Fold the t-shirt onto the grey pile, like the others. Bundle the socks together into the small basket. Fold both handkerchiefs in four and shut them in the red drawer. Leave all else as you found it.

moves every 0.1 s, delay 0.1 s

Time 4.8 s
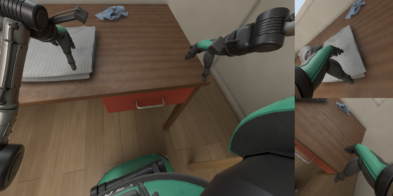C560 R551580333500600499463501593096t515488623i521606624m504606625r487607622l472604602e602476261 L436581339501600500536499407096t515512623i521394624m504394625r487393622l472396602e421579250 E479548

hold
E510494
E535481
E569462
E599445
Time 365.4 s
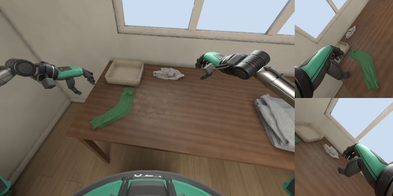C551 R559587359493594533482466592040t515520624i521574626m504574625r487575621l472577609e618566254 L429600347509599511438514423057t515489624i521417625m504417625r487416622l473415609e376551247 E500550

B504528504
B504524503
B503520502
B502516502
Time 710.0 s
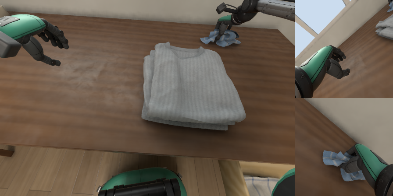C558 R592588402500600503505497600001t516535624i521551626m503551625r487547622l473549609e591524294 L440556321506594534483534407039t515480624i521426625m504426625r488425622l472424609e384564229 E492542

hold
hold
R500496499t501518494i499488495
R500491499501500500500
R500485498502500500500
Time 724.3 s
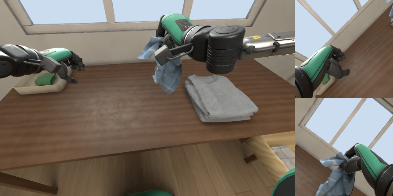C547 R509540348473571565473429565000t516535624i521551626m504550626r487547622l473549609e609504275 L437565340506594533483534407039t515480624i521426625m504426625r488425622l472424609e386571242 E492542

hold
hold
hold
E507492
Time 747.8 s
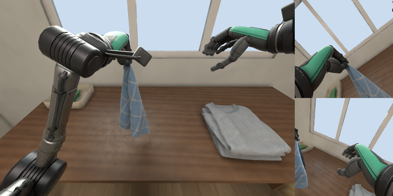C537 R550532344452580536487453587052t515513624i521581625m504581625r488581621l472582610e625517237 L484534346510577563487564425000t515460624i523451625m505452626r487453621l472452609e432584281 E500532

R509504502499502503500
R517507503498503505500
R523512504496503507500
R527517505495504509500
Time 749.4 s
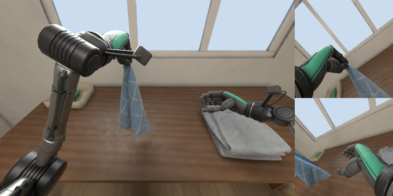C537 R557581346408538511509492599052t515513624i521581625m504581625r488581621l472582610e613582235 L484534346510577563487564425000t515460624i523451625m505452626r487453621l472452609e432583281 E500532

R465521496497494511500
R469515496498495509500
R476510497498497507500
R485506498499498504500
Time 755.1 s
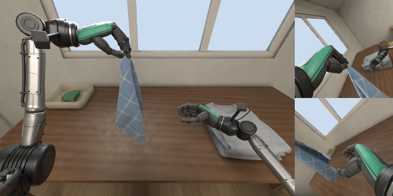C537 R537592344402517499499500600052t515513624i521581625m504581625r488581621l472582610e600595237 L484529346563574523431567474000t513460624i522452625m504451626r487453621l472452609e426577284 E500532

hold
hold
hold
hold
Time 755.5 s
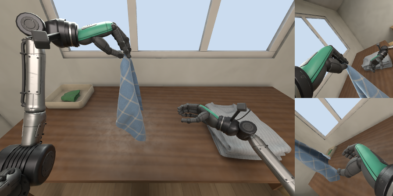C537 R537592344402517499499500600052t515513624i521581625m504581625r488581621l472582610e600595237 L484529346563574523431567474000t513460624i522452625m504451626r487453621l472452609e426577284 E500532

hold
hold
hold
hold
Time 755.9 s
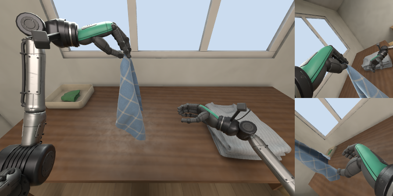C537 R537592344402517499499500600052t515513624i521581625m504581625r488581621l472582610e600595237 L484529346563574523431567474000t513460624i522452625m504451626r487453621l472452609e426577284 E500532

hold
hold
hold
hold
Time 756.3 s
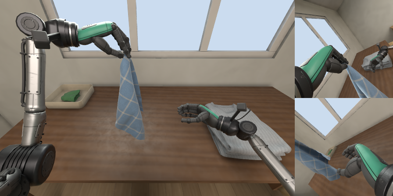C537 R537592344402517499499500600052t515513624i521581625m504581625r488581621l472582610e600595237 L484529346563574523431567474000t513460624i522452625m504451626r487453621l472452609e426577284 E500532

hold
hold
R494500499500503500500t500504500i500498500m500498500r500498500l500499500
R488500499501506501500i500499500m501500500r500497500l500497500
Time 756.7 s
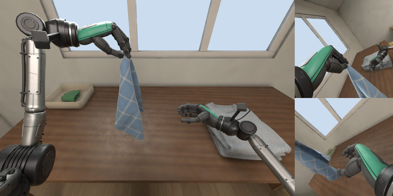C537 R537592344402517500500500600052t515513624i521581625m504581625r488581621l472582610e600595237 L484529346563574523431567474000t513460624i522452625m504451626r487453621l472452609e426577284 E500532

R481500499501509501500t500509499i500496500m500498500
R476500500500512502500t500501500i500499500m500500501
R474500500500513502500t500506499i500496499m500498500e496504492
R474500500501513502500t500497500i500499500m500497500e489509493
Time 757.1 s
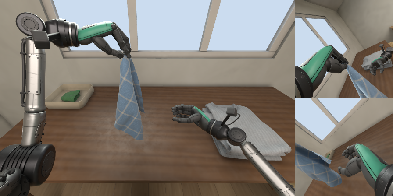C537 R529592344402515514515500599044t515519624i521578625m504579626r488578621l472580610e599596234 L484529346563574523431567474000t513460624i522452625m504451626r487453621l472452609e426577284 E500532

R473500500501513502500
R473499501501513502500
R475499502501513502500
R476501503500511502500
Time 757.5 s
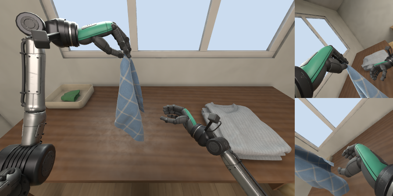C537 R517592345406512533533499594044t515517624i521577625m504576625r488578621l472580610e587604230 L484529346563574523431567474000t513460624i522452625m504451626r487453621l472452609e426577284 E500532

R476501505500508501500e454512495
R477500507500505500500e470505504
R477501509500503500500e478503508
R478501512500502500500e479502511
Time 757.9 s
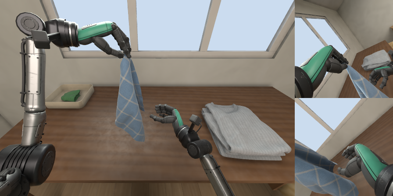C537 R507592348410510542543500590044t515517624i521577625m504576625r488578621l472580610e567610228 L484529346563574523431567474000t513460624i522452625m504451626r487453621l472452609e426577285 E500532

R478501513500502501500e479501513
R478500513501503501500e480500513
R482500511
R488500509500501500500
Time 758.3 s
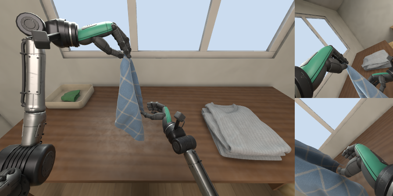C537 R498592354411509545546499589044t515517624i521577625m504576625r488578621l472580610e558610233 L484529346563574523431567474000t513460624i522452625m504451626r487453621l472452609e426577284 E500532

R494500505
hold
hold
hold
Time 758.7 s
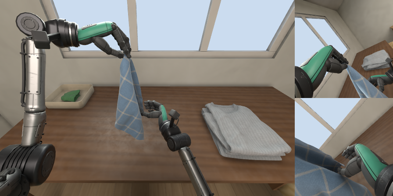C537 R495592355412509546546500589044t515517624i521577625m504576625r488578621l472580610e554610235 L484529346563574523431567474000t513460624i522452625m504451626r487453621l472452609e426577284 E500532

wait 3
Rt500504501i500495500m500495500r500495500l500496500
hold
Rt500504500i500495500m500495500r500495500
Rt500505500i500495500m500495500r500496500l500496500
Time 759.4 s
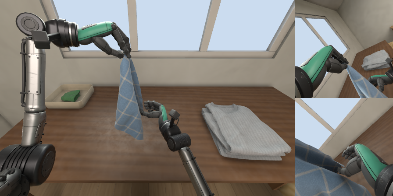C537 R495592355412509546546500589038t515520625i521573626m504573625r488574621l472577610e554610235 L484529346563574523431567474000t513460624i522452625m504451626r487453621l472452609e426577284 E500532

Rt500505500i500495500m500495500r500496500
Ri500494500m500495500r500496500l500496500
Rt500505500i500494500m500495500r500496500l500496500
Rt500505500i500494500m500495500r500496500l500495500
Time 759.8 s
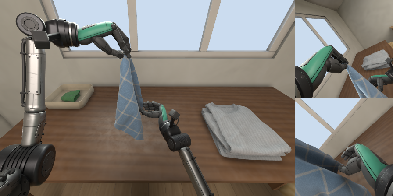C537 R495592355412509546546500589027t515525625i521567626m504567625r488569621l472573610e554610235 L484529346563574523431567474000t513460624i522452625m504451626r487453621l472452609e426577284 E500532

Rt500505500i500494500m500495500r500496500l500495500
Rt500505500i500494500m500495500r500496500l500495500
Rt500505500i500494500m500495500r500496500l500494500
Rt499505500i500494500m500495500r500496500l500494500
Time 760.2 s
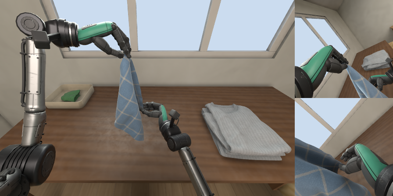C537 R495592355412509546546500589014t516531625i521560626m504561625r488564621l472567610e554610235 L484529346563574523431567474000t513460624i522452625m504451626r487453621l472452609e426577284 E500532

Rt499505500i500494500m500495500r500496500l500494500
Rt500505500i500494500m500495500r500496500l500494500
Rt500506500m500495500r500496500l500494500
Rt500506500m500495500r500496500l500494500
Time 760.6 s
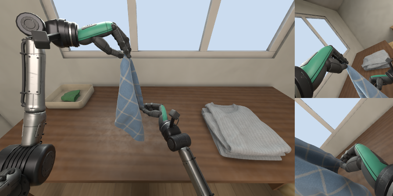C537 R495592355412509546546500589002t515537625i521553626m504554625r488559621l472559610e554610235 L484529346563574523431567474000t513460624i522452625m504451626r487453621l472452609e426577284 E500532

Rt500507499i500495498m500494499r500496500l500494500
Rt500508499m500494499r500496500l500494499
Rt500508497m500497498r500492500
Rt501514495i499492497m501496497r500493500
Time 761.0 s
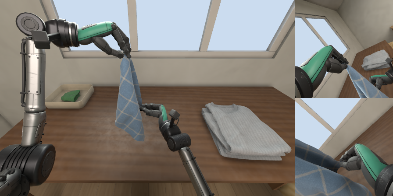C537 R495592355412509546546500589000t515537626i522552626m504551627r488554621l472551610e554610235 L484529346563574523431567474000t513460624i522452625m504451626r487453621l472452609e426577284 E500532

Rt502520493i498489496m501495497l500499500
Rt502520493
hold
hold
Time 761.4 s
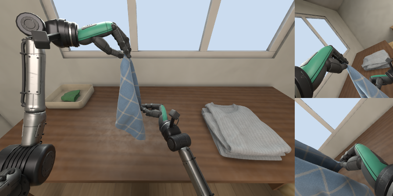C537 R495592355412509546546500589000t514538626i521551626m504551626r488547621l472549609e554610235 L484529346563574523431567474000t513460624i522452625m504451626r487453621l472452609e426577284 E500532

hold
hold
hold
hold
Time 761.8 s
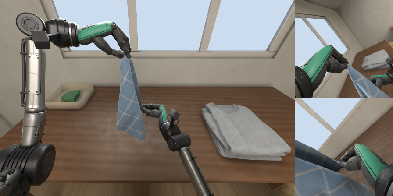C537 R495592355412509546546500589000t514538626i520551626m504551626r488547621l472549609e554610235 L484529346563574523431567474000t513460624i522452625m504451626r487453621l472452609e426577284 E500532

hold
hold
hold
hold
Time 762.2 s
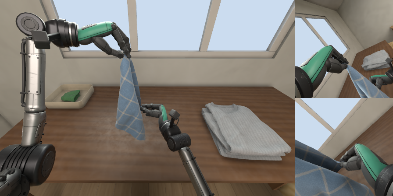C537 R495592355412509546546500589000t514538626i520551626m504551626r488547621l472549609e554610235 L484529346563574523431567474000t513460624i522452625m504451626r487453621l472452609e426577284 E500532

hold
hold
hold
hold
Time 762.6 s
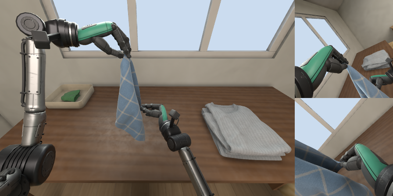C537 R495592355412509546546500589000t514538626i520551626m504551626r488547621l472549609e554610235 L484529346563574523431567474000t513460624i522452625m504451626r487453621l472452609e426577284 E500532

hold
hold
hold
hold
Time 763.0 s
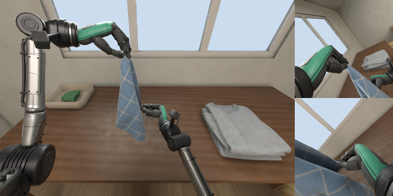C537 R495592355412509546546500589000t514538626i520551626m504551626r488547621l472549609e554610235 L484529346563574523431567474000t513460624i522452625m504451626r487453621l472452609e426577284 E500532

hold
hold
hold
hold
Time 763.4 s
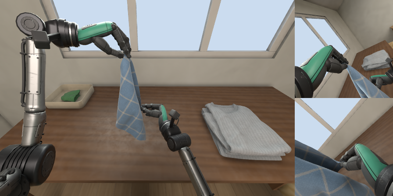C537 R495592355412509546546500589000t514538626i520551626m504551626r488547621l472549609e554610235 L484529346563574523431567474000t513460624i522452625m504451626r487453621l472452609e426577284 E500532

hold
hold
hold
hold
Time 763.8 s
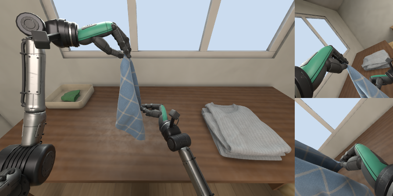C537 R495592355412509546546500589000t514538626i520551626m504551626r488547621l472549609e554610235 L484529346563574523431567474000t513460624i522452625m504451626r487453621l472452609e426577284 E500532

hold
hold
hold
R503498501500500497500 L498501501500501500500
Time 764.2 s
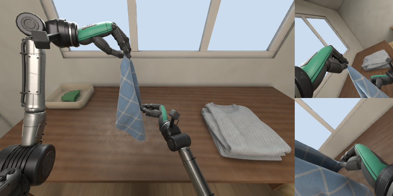C537 R495592355412509546546500589000t514538626i520551626m504551626r488547621l472549609e554610235 L484529346563574523431567474000t513460624i522452625m504451626r487453621l472452609e426577284 E500532

R507497502499499494500e514499508 L496503503500502500500
R511494504498498491500e528497516 L494504505501503499500
R514492506498497489500e536494521 L492506507501503499500
R516491506498496488500 L491507508501504499500
